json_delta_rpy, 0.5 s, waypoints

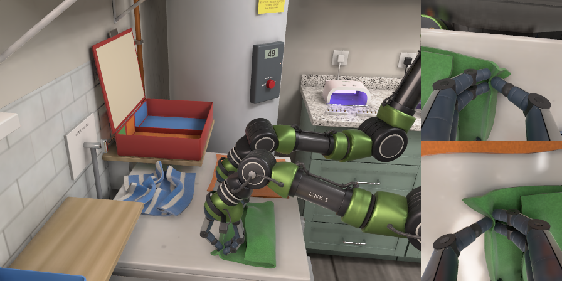R 608 -82 16, 0 0 -100, -100 1 0, 0, tips 0 -8 141, 12 10 144, -12 10 144. L 616 89 16, 0 0 -100, 100 0 0, 0, tips 0 8 141, 12 -10 143, -12 -10 144. Base. Camera 561 791 628, 11 -90 -42, -99 -13 1

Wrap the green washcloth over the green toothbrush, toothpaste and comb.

{"right": {"position": {"x": -5.1, "y": -0.5, "z": -2.5}, "rotation": {"roll": -0.3, "pitch": 0.2, "yaw": 0.0}, "thumb": {"thumb_x": 0.0, "thumb_y": 7.4, "thumb_z": -2.2}, "index": {"index_x": 0.0, "index_y": -7.0, "index_z": -1.6}, "middle": {"middle_x": 0.0, "middle_y": -7.8, "middle_z": -1.7}}, "left": {"position": {"x": -4.8, "y": 0.6, "z": -3.0}, "thumb": {"thumb_x": 0.0, "thumb_y": -7.1, "thumb_z": -1.8}, "index": {"index_x": 0.0, "index_y": 5.7, "index_z": -0.9}, "middle": {"middle_x": 0.0, "middle_y": 6.3, "middle_z": -1.9}}, "base": {"forward": -0.2, "left": -0.1, "turn_left": 0.1}}
